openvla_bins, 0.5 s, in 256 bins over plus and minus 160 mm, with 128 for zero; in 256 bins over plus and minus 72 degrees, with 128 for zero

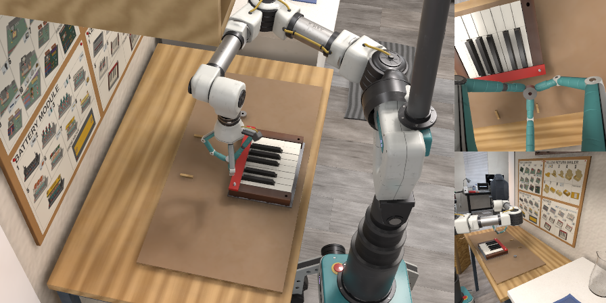R 8 43 1806, 2 64 77, -82 45 -36, 20, tips 0 -17 166, 14 8 167, -14 8 166. Base. Camera 1513, -1 -64 -77

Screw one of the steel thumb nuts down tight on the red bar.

134 159 141 128 122 121 8 128 128 128 128 127 128 128 128 128 128 128 128
